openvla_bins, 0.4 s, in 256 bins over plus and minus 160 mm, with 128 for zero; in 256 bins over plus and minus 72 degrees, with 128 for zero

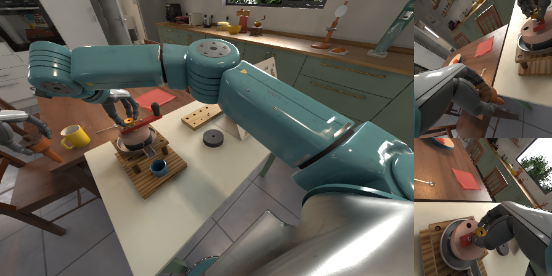R -266 -61 463, 0 70 71, 18 -70 69, 24, tips 17 27 124, 21 65 125, 4 67 125. L -502 13 408, 0 70 71, 2 71 -70, 46, tips 16 -14 124, 21 -74 125, 4 -75 125. Base. Camera 493, 0 -70 -71

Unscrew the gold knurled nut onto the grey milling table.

129 130 127 128 66 64 23 128 132 127 128 126 128 129 127 128 128 128 128 128 128 128 82 128 128 128 128 128 128 128 128 128 128 128 128
